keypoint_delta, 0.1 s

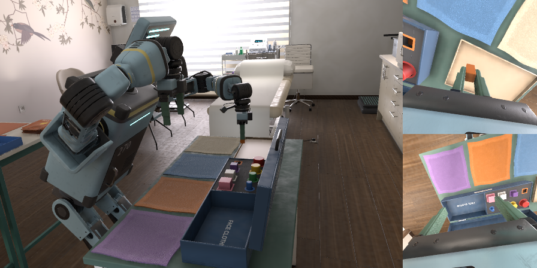R -104 286 1050, 0 100 0, 29 0 96, 110. L 154 523 1494, -1 100 0, 10 0 99, 20. Base. Camera 654, -2 32 95, 100 7 0

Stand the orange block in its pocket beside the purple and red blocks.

R500500500500501500500500500 L489499457502500493500500505 B500500500
